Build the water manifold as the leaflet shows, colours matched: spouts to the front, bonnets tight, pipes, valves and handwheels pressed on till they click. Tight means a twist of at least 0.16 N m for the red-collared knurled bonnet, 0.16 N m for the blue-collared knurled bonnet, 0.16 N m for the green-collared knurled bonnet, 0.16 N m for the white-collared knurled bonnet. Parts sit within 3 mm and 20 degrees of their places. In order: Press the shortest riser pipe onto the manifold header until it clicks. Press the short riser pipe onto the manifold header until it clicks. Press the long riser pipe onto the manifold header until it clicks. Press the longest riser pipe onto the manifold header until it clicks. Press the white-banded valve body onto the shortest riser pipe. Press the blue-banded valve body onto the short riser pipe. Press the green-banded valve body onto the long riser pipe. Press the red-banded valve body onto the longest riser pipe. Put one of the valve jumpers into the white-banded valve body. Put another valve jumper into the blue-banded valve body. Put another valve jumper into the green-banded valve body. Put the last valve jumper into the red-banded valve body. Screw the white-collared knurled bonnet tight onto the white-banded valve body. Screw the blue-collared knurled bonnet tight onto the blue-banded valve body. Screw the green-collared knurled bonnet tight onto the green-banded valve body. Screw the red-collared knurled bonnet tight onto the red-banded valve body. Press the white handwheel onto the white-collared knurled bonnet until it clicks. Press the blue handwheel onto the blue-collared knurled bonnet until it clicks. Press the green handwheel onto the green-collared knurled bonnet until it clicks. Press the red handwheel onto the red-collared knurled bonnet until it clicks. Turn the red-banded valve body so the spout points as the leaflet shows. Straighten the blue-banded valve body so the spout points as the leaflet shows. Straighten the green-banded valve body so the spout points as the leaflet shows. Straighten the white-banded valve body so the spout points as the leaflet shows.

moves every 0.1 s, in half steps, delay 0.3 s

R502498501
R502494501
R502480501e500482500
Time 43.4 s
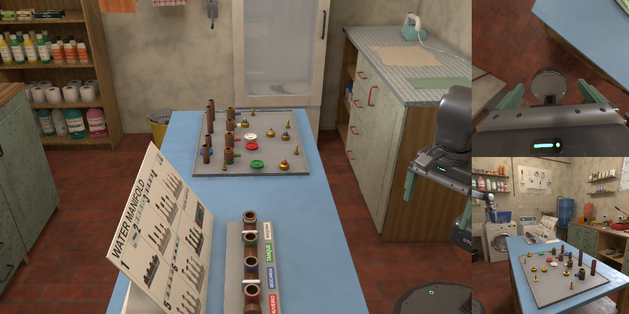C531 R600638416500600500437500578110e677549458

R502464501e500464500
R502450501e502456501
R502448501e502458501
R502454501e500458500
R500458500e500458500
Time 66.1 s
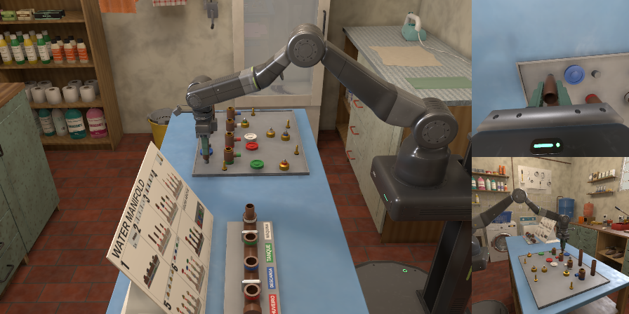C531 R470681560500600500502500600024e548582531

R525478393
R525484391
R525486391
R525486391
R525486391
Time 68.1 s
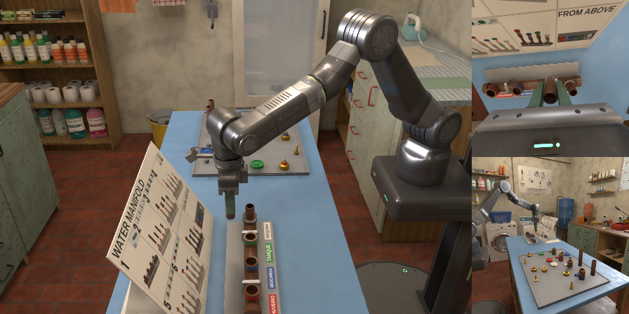C531 R493662453500600501502499600024e572562479

R518514430
R511516463
R505508489
hold
R502498501
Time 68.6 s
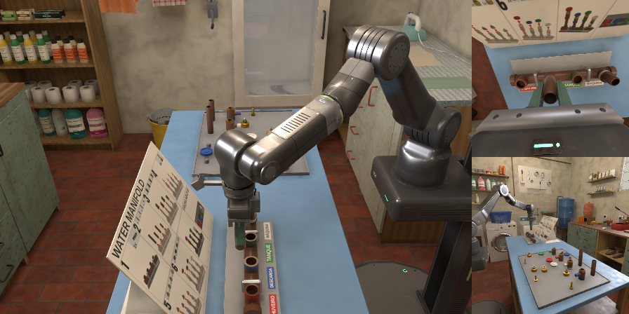C531 R499663427500600501502499600024e575567466

hold
R504500502
R514508502
R524516504
R529520503
R529522503
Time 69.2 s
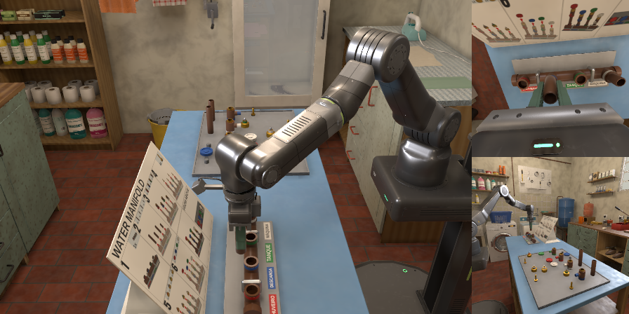C531 R499664425500600500502500600024e574568464

R519522501
R508522501
R501522503
R501524503
R501524503
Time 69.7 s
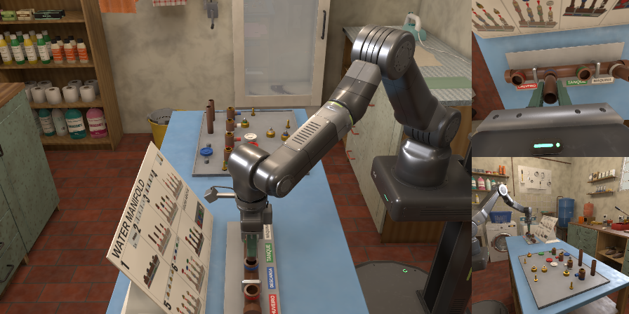C531 R505671425500600500502500600024e577567464

R502522501
hold
R504504502
hold
hold
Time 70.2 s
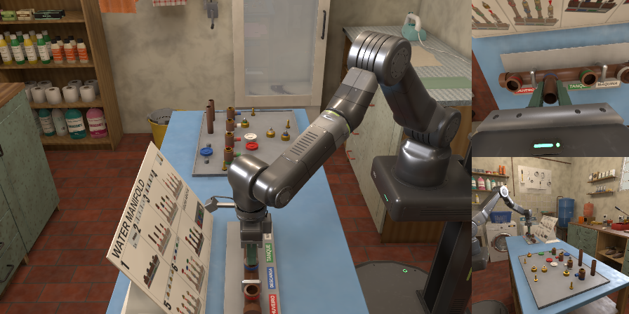C531 R505677425500600500502500600024e575569462

R502510501
R502514501
R502520501
R502524501
R502524501
hold
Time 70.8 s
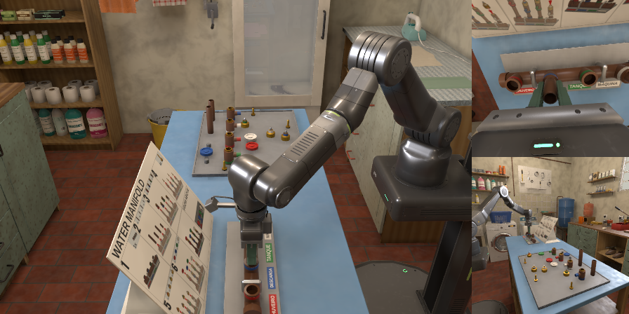C531 R505677425500600500502500600024e575570462

R502522501
R502520501
R502518501
R502516501
R502514501
R502510501
hold
hold
R502510501500500500518
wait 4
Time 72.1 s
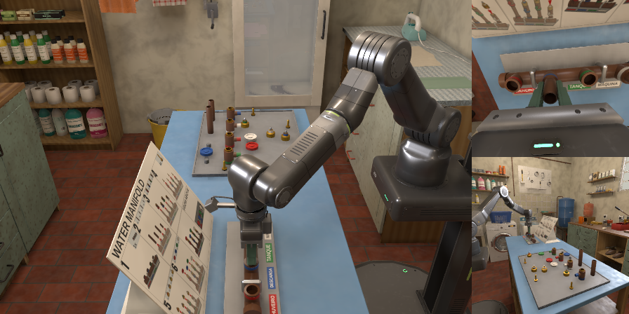C531 R505677425500600500502500600024e575570462

hold
hold
hold
hold
hold
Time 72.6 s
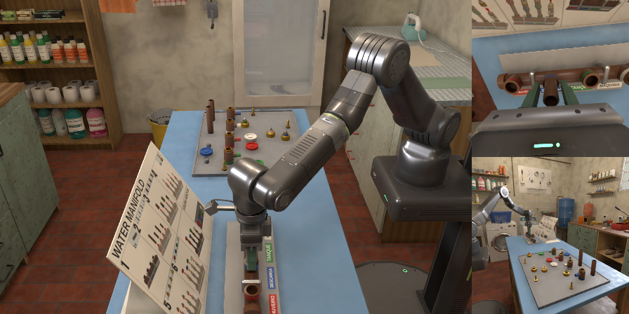C531 R505678425500600500502500600042e574570462

hold
R503498503
R502498505
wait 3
R502478501
R502454501
R501434503
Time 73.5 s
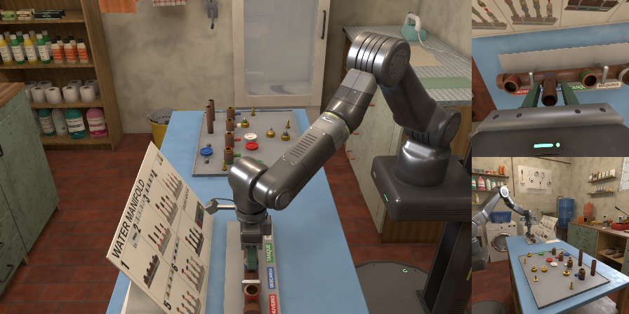C531 R505678426500600500502500600042e574570462

R502428505
R499428517499500502500
R496436535500502504500
R490456567500504504500
R487476594500504504500
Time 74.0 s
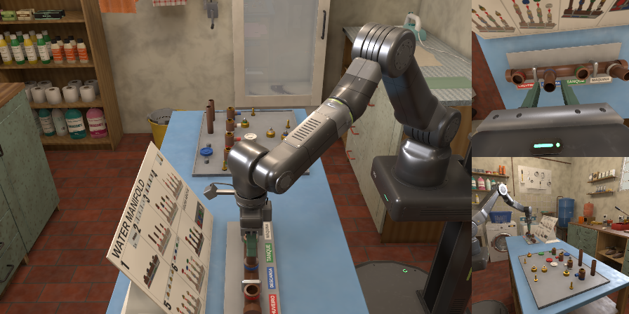C531 R505668426500600500502500600042e578565465

R484490608500504506500
R485496611501504507500
R485500611501506507500
R485500611501506507500
R484500612501504507500
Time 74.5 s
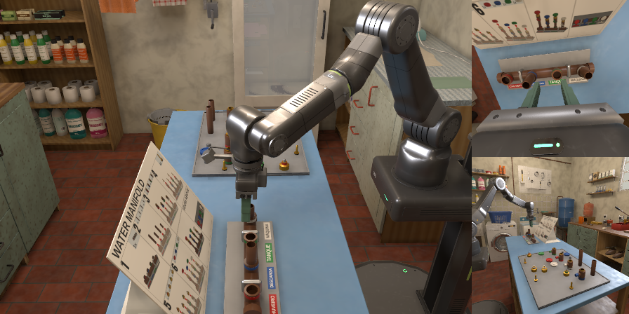C531 R502656445496600500505501600042e581556477

R485500611501504507500
R485500611501504507500
R485500611501504507500
R485500611502504505500
R485500611502506505500
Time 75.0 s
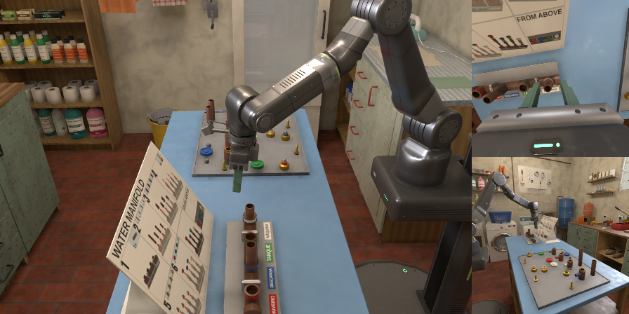C531 R497657474489599501509500600042e581550490

R485500611501506507500
R485500611501504507500
R485500611501504507500
R485500611501504507500
R483500610501504507500
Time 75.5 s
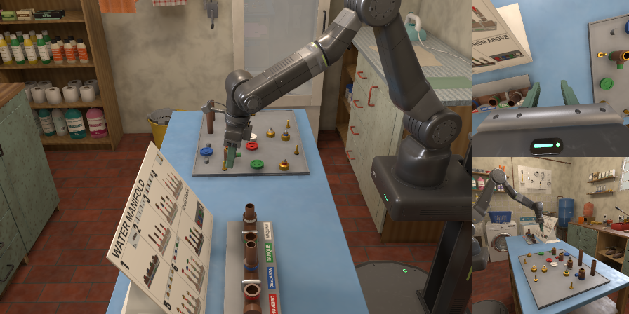C531 R492657504484599502513500599042e579548503

R484500608502506505500
R485500609502506505500
R485500609501504507500
R483500610501504507500
R485500611501506507500
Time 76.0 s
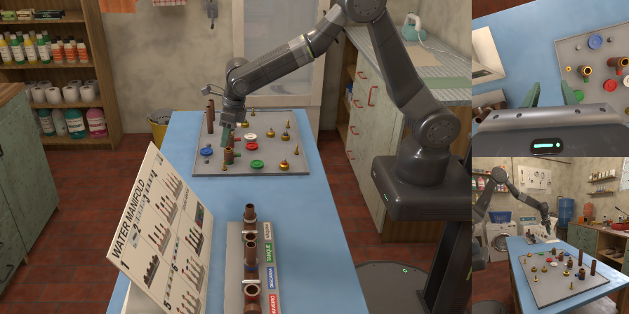C531 R488658534478598504517500598042e576550516

R485500609503506508500
R485498609503504508500
R484500608502504505500
R484500608502504505500
R485500609502504505500
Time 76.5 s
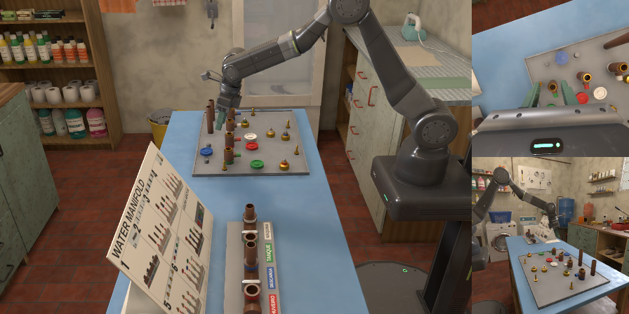C531 R483658561473596505521501598042e572554529

R485500609503506508500
R485500609503506508500
R484500608503504508500
R484498608501504507500
R484498606502504505500
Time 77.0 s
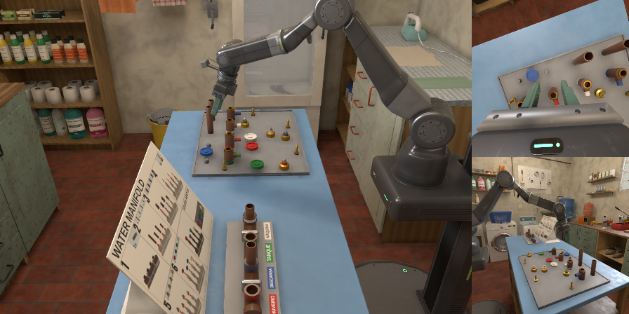C531 R478659594468594508526500597042e567562544

R485500609504506506500
R486506607503506508500
R485516604503504508500
R486524598501504507500
R491524570502504505500
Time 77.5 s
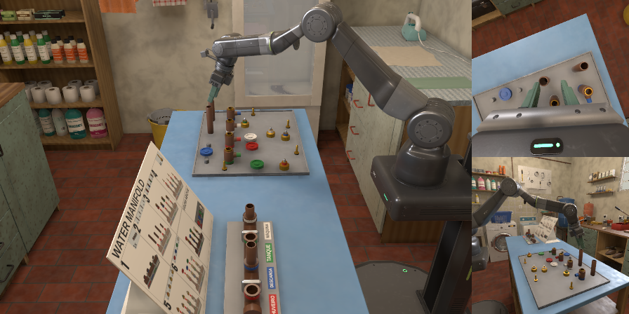C531 R474659623463592511530500595042e563575560

R495518539
R499506513
hold
hold
hold
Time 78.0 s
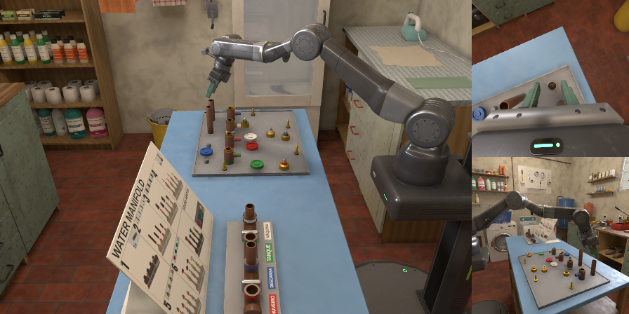C531 R470665645460590514533500594042e559592572

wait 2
R502496494
hold
R502496494
R502498496
hold
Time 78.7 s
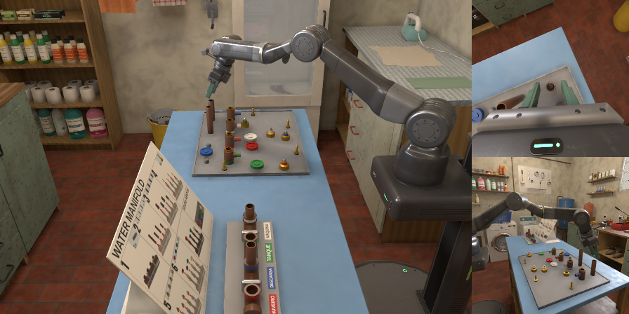C531 R470665646459590514533500594042e559593573

hold
R503516499
R504538502
R504560502
R503568499
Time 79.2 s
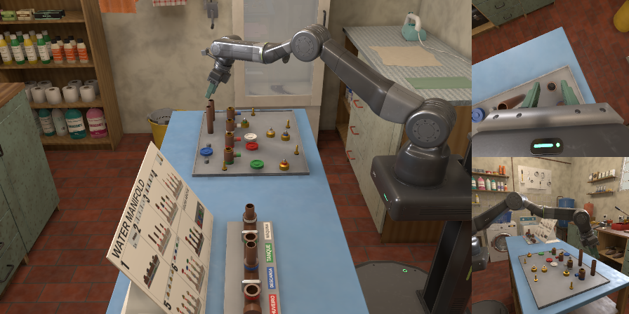C531 R470665645459590514533500594042e559592572

R501554498
R501530498
R503508497
R503500497
hold
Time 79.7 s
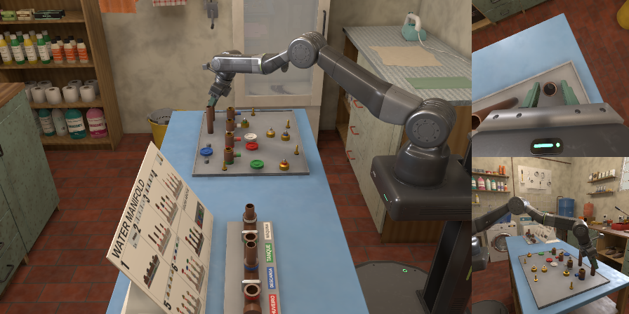C531 R470681646459590514533500594042e557599574

R501498498500500500460
R503498499500500500460
R503498499500500500460
hold
R502496496502500501476
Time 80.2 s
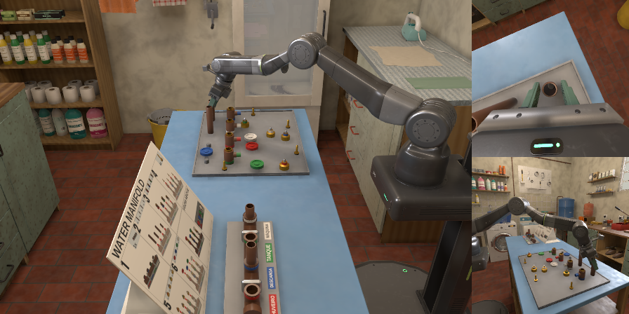C531 R470681646459590514533500594042e557599574

hold
hold
R503498499
hold
hold
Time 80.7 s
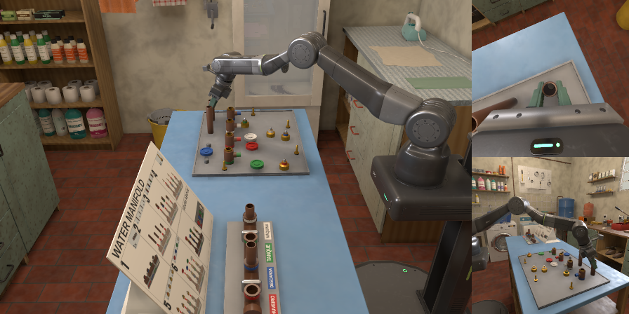C531 R470681645459590515533500594023e557599574

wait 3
R503474499
R503450497
R508434486
R515438469498498499500
R526444442500496500500
R536454418500494500500
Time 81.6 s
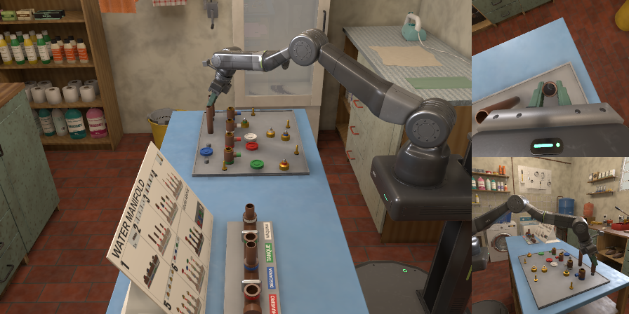C531 R471675645459590515533500594023e557596573

R542462403500494500500
R543470401
R541480400498496499500
R540486398498494499500
R541492396500494500500
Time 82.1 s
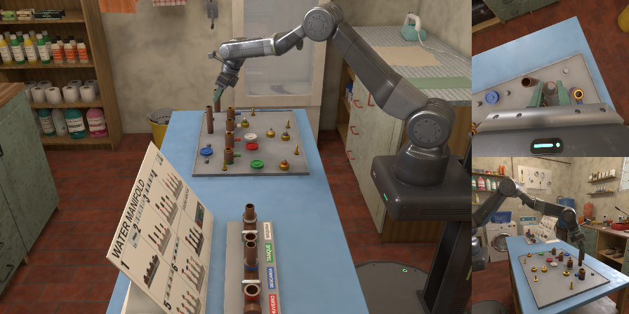C531 R479663626458590513529500596023e565574563

R538492397500494500500
R536492396
R535492395499496497500
R533492394501494498500
R533492394500494500500
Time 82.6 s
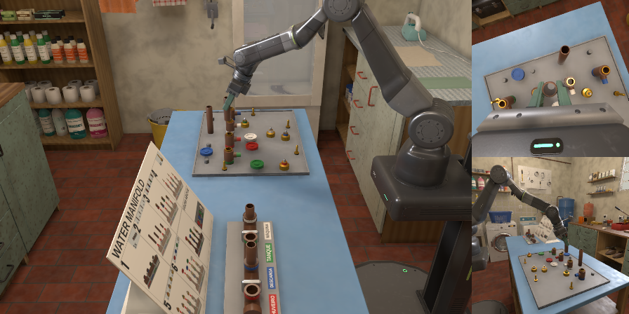C531 R489660599457590511525500597023e575556548

R531492394
R529492393500496500500
R525494391500494500500
R525494393498494499500
R523492393498494499500
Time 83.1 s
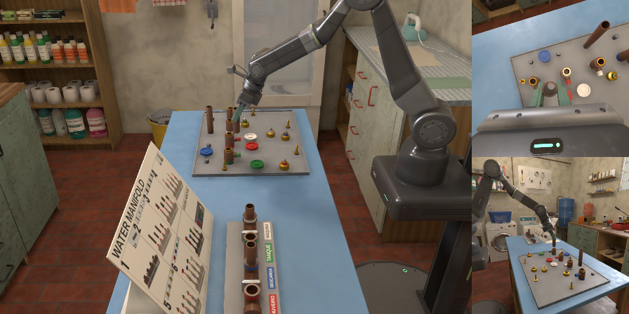C531 R497658571458590510521500598023e584546533

R520492394500494500500
R518492393500496500500
R516492392497496501500
R515492391497494501500
R512494392500494500500
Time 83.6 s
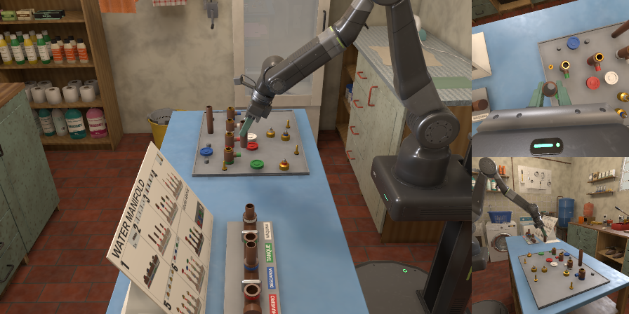C531 R502657545458590508517499599023e591540520

R510494392500494500500
R508492391
R506492392498494499500
R503494393498494499500
R501494392500494500500
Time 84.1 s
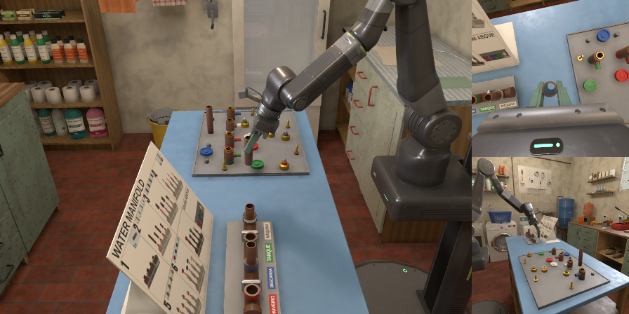C531 R505655513457590506512500599023e597538508

R499494392500496500500
R495494392497496501500
R494494394497494501500
R492496393500494500500
R490500394500494500500
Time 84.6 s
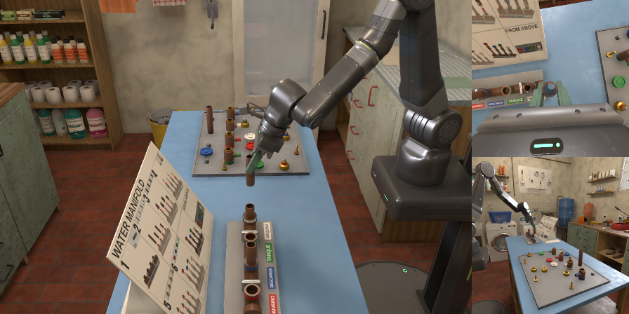C531 R505653486457590504508499600023e598539497

R485508394
R484516403498496499500
R490520431498496499500
R496516464499496502500
R499508487499498502500
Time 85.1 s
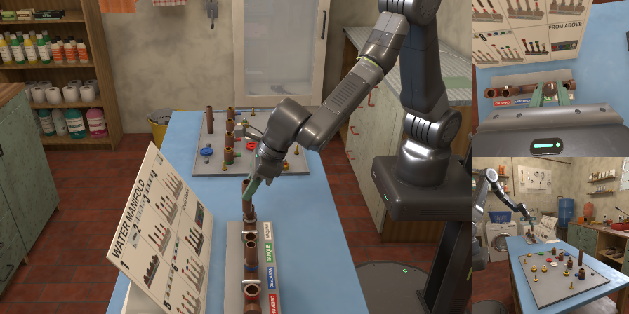C531 R502654457457590502504499600023e594544484

hold
hold
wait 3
R501498507
hold
R502496505
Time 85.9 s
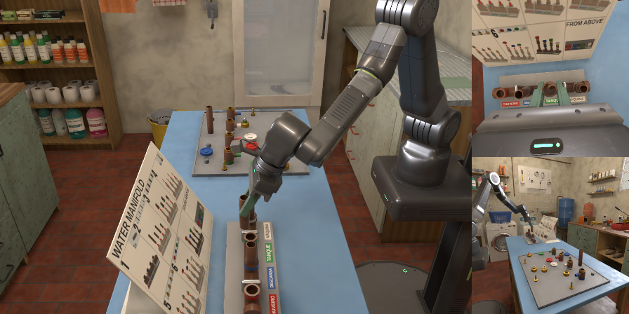C531 R500658446457590501502500600023e591548478

hold
hold
hold
R501500503
hold
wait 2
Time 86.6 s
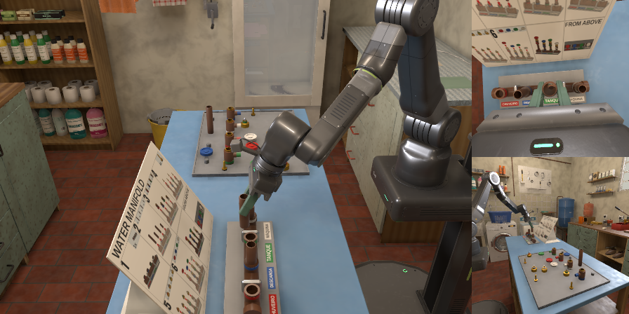C531 R500657447457590501502500600023e591548478

R534508501500506500500
R565518501500512500500
R578520500499514502500
R575524501500516500500
R571534501500516500500
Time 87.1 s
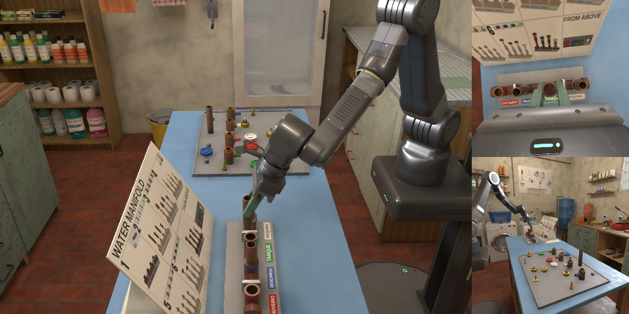C531 R505659447457590502505500600023e592548478

R567542500498514499500
R566546501498512499500
R566548501501512498500
R560552501501512498500
R549552501500510500500
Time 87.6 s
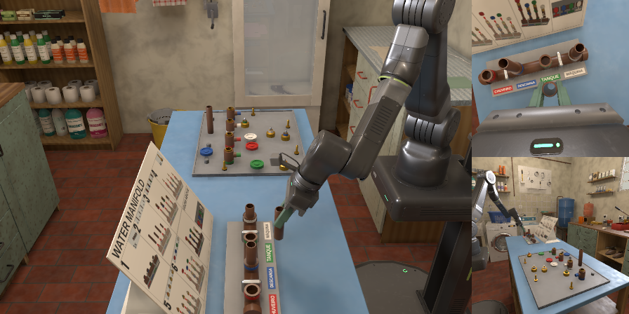C531 R522667446457590508517500598023e598546475

R529542503498506499500
R512526503
R501516503
R499512502
R499510502
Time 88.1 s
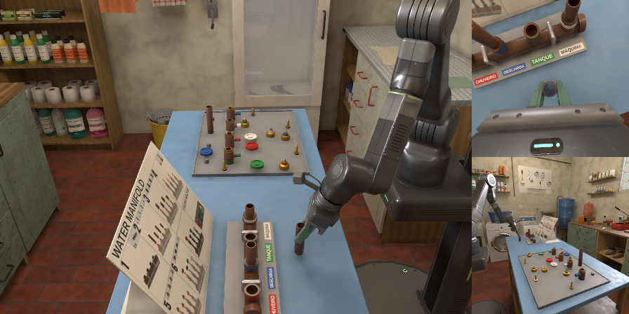C531 R536681446459590512527500596023e598550468

R501506503
R502504501
R502504501500500500500
hold
hold
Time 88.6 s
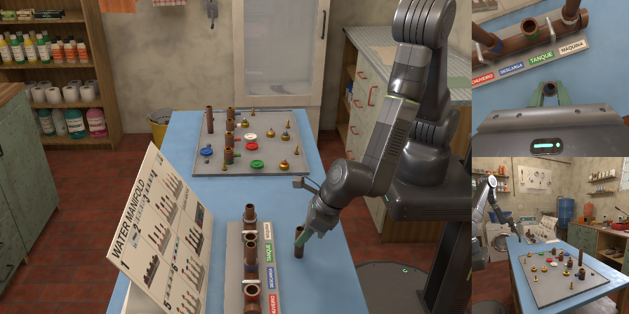C531 R536683446458590511527500596023e596552467

R501502503
R501500503500500500524
hold
hold
hold
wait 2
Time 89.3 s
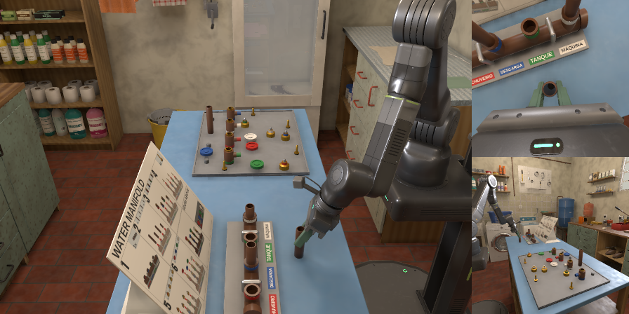C531 R536683446458590512527500596023e596552467

hold
hold
R502480501
R502462501
R501448503
R501444503499500497495
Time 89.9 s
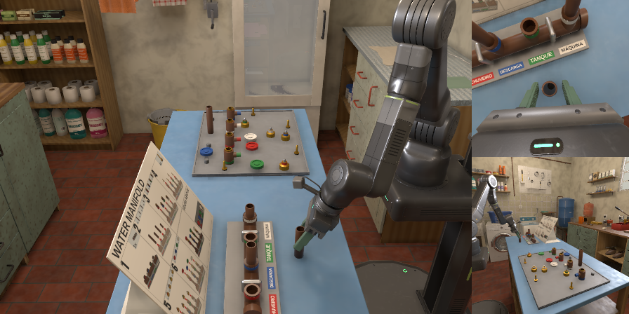C531 R536684446458590512527500596047e596552466

R502458501498496490500
R504478500496490483500
R504490500497486477500
R506488500495484474500
R507486499494484472500
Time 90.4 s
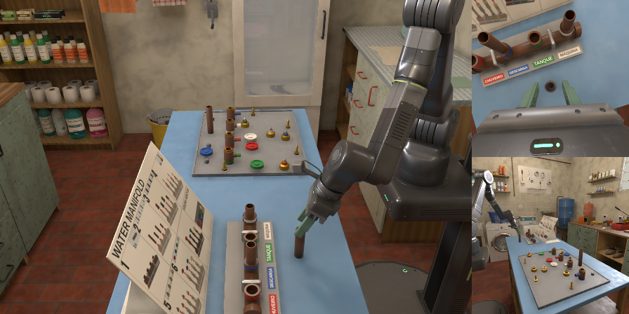C531 R536672446461591510525500597042e603545473

R506486500495484470500
R504490502498482469500
R500494504499482471500
R498496504498488478500
R499498502499494487500
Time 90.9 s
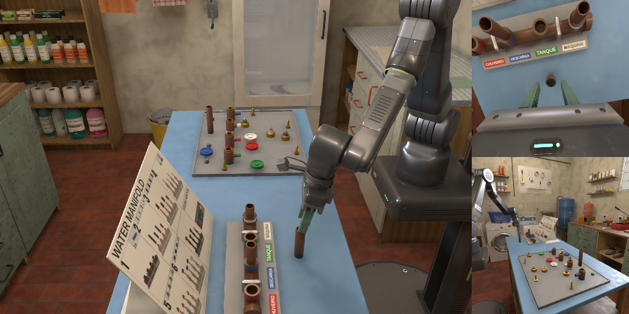C531 R537669446483599502512500599042e601544477

R501498503500496494500
hold
hold
hold
R501520503
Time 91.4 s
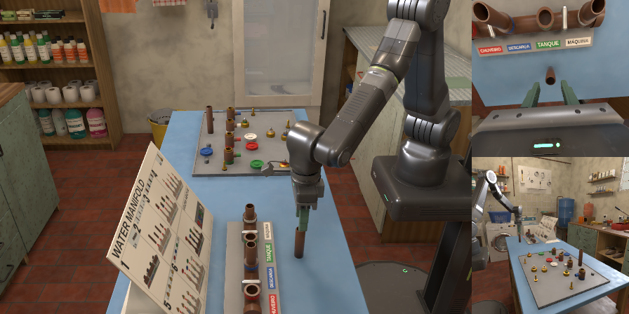C531 R537668446500600500501500600042e596546477

R501542503
R501562503
R501570503
R501554503
R501530503
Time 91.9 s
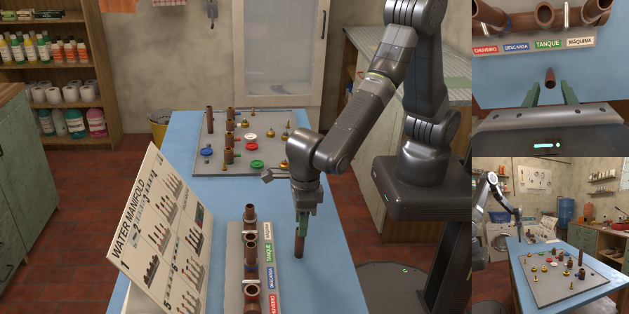C531 R537674446500600500501500600042e594548476

hold
R504502502
hold
R502498501500500500460
R501498503500500500460
